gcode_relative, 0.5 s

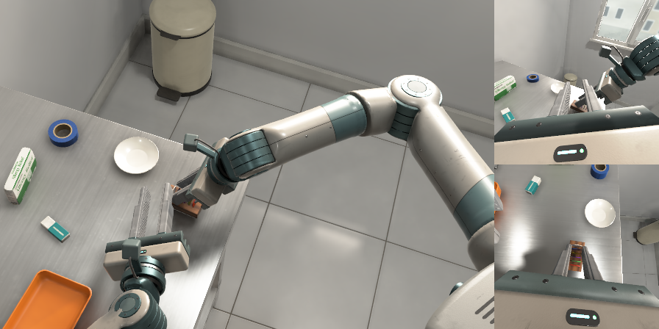R 645 8 47, 42 26 -87, 53 -85 0, 26. L 601 87 179, 77 -58 -25, -50 -80 32, 30. Camera 121 345 1132, 39 -38 -84, -58 -81 10

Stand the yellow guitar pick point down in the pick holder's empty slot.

T1 G91 G1 X0.6 Y-0.2 Z1.8 A0.0 B0.0 C0.0 S40.4
